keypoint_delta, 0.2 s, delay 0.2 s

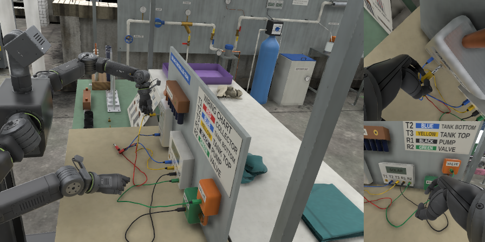R -153 689 827, 13 74 65, 98 -21 4, 15, tips 14 20 91, 14 59 91, 6 36 62, -8 34 55, -18 33 50. L -87 699 1380, 32 53 -78, 5 -83 -55, 4, tips 16 -26 91, 15 -48 92, 6 -38 52, -9 -36 46, -19 -36 42. Base. Camera 879, 4 46 89, 100 -10 0

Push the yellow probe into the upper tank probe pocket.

R500500500504499500496501500t500500500i499501500m500500499r500500500l500500500 L506500502499503502500496497t501491495i501508495m500500500r500500500l500500500 B500500500
